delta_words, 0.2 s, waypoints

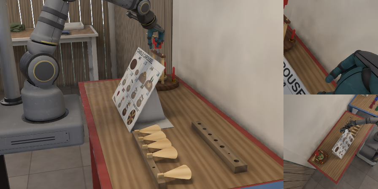R 48 270 1368, -12 97 23, 83 -3 56, 11, tips 12 23 105, 13 55 105, 6 37 62. Base. Camera 594, -1 34 94, 100 2 0

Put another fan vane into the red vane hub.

R left 18 down 21 near 51 tipnear 2 ccw 12 tipright 1 close 1t500500500i499500500m500500500 B500500500
